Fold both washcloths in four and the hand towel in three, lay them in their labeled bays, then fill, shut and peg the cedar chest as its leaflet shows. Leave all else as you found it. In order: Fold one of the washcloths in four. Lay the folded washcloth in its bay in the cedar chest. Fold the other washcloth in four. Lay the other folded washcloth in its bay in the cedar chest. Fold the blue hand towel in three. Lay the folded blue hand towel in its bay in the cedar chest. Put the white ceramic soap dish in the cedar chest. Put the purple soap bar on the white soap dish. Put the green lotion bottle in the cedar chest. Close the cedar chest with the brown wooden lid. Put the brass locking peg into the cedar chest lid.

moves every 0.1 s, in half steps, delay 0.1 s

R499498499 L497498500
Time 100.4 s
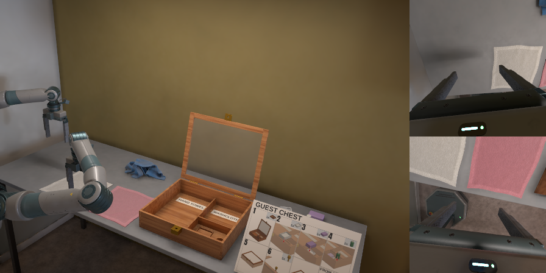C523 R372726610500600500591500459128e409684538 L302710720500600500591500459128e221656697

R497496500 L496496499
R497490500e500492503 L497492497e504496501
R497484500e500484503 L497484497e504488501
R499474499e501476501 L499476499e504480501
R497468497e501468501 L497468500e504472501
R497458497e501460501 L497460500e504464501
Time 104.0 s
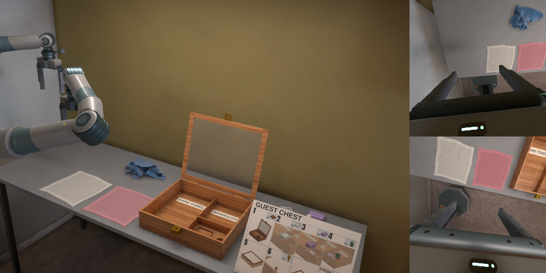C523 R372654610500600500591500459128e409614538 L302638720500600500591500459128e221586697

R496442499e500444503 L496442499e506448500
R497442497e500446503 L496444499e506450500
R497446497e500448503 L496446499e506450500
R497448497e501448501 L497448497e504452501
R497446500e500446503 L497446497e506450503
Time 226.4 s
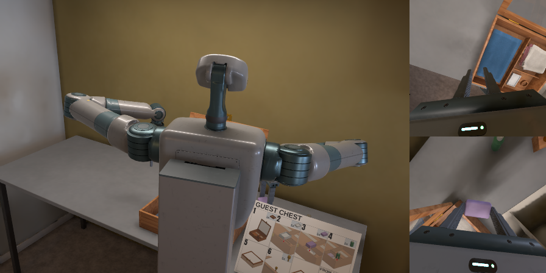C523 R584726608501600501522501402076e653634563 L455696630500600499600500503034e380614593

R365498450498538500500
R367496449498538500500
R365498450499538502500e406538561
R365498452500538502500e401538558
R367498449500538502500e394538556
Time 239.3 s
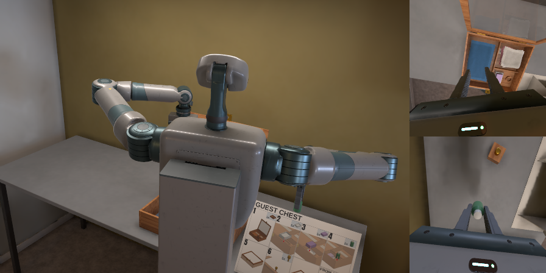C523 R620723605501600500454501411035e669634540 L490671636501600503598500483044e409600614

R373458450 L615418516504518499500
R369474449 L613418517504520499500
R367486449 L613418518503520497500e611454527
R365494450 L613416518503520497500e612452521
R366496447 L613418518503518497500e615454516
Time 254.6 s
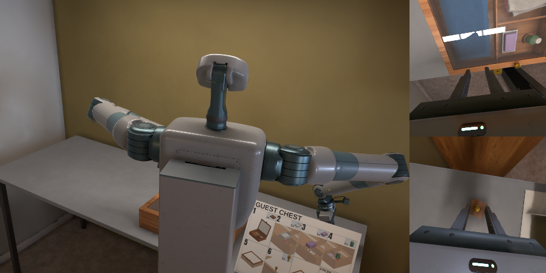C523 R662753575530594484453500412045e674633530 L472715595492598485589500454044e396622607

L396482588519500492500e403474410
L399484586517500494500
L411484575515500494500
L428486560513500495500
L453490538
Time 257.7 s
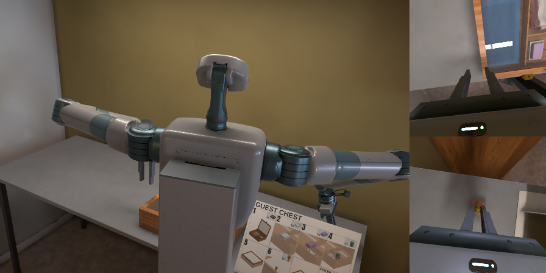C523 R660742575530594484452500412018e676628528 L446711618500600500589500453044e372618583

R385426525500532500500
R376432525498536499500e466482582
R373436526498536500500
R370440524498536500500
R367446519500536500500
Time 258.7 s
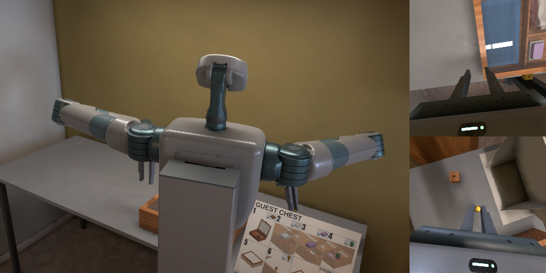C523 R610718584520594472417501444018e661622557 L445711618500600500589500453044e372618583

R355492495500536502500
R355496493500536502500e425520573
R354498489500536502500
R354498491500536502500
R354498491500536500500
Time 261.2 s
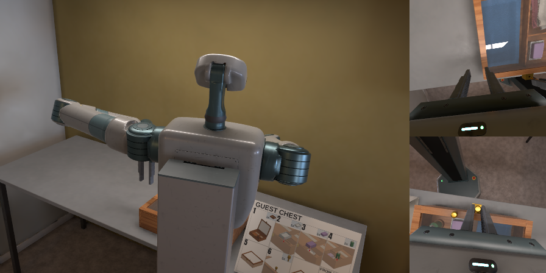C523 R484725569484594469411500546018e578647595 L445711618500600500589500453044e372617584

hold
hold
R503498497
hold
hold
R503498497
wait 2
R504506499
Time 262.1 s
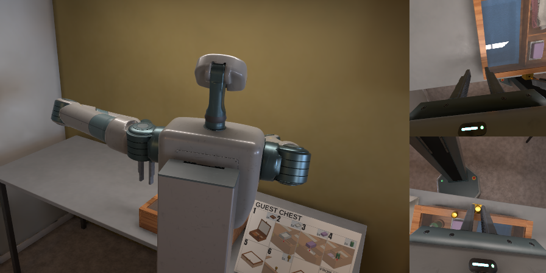C523 R485725569484594469411500546018e579647595 L445711618500600500589500454044e372617584

R504514501
R504520501
R502522501
R502524500
R502524500
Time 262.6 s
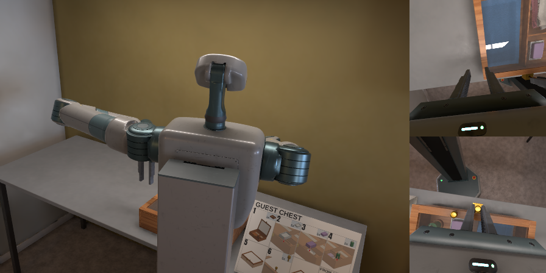C523 R485729569484594469411500546018e579649594 L445711618500600500589500454044e372617584

R502526500
R502526500
R502526500
R504524499
R504516499
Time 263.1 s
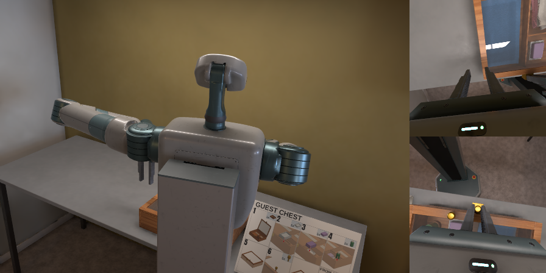C523 R485734569484594469411500546018e579653593 L445711618500600500589500454044e372617584

hold
hold
R502506501502500500532
hold
hold
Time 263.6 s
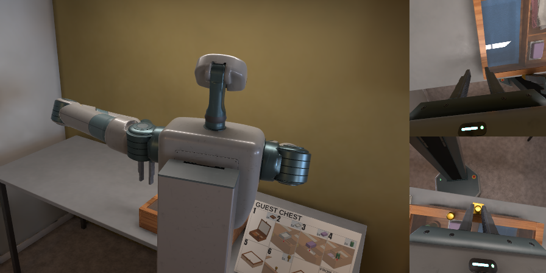C523 R485735569484594469411500546038e579653593 L445711618500600500589500454044e372617584

hold
hold
R501496496500500500500
R503494495
R503478497
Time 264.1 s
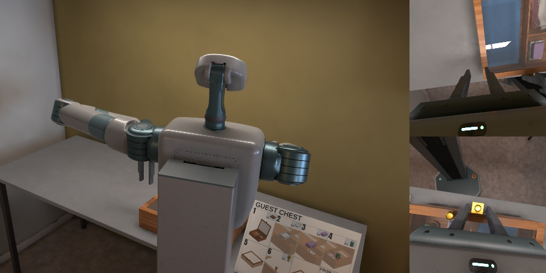C523 R485736569484594469411500546050e578654593 L445711618500600500589500454044e372617584

R503460497e502472510
R513448493
R529444483
R552442469
R573440460
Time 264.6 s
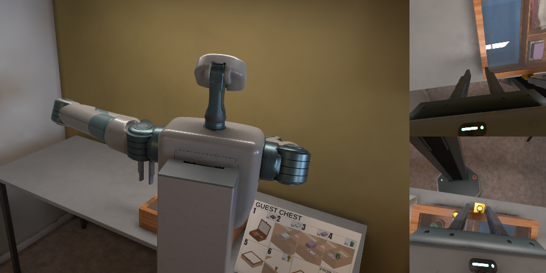C523 R488728568484594469411500546050e581649594 L445711618500600500589500453044e372617584

R587440453
R595440449
R596440446
R594442447
R584448454e576458490
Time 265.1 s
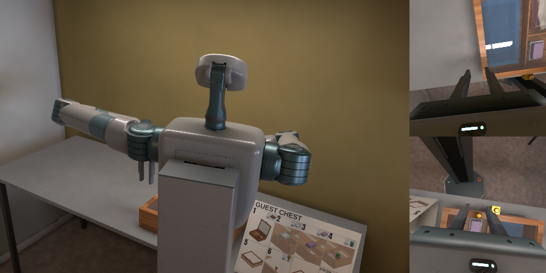C523 R505716559484594470411499546050e597642594 L445711618500600500589500453044e372617584

R569458461e561466490
R545472473
hold
R509494494
hold
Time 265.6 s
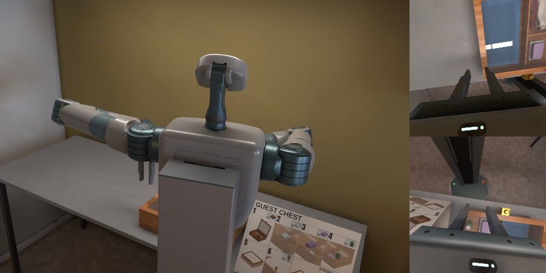C523 R516709553484594470411500546050e608636592 L445711618500600500589500454044e372618583

hold
hold
hold
hold
hold
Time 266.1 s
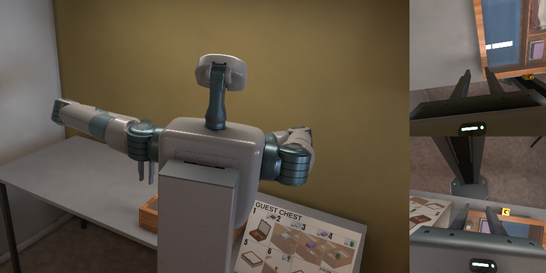C523 R516709553484594469411500546050e608635592 L445711618500600500589500454044e372618583

hold
hold
hold
hold
hold
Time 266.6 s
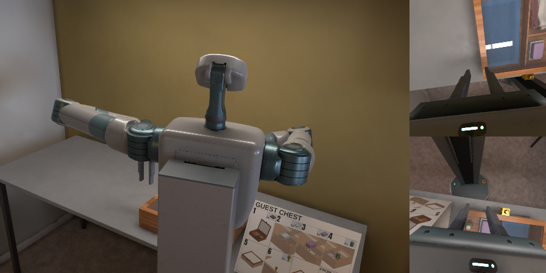C523 R516709553484594469411500546050e608635592 L445711618500600500589500453044e372618584

done
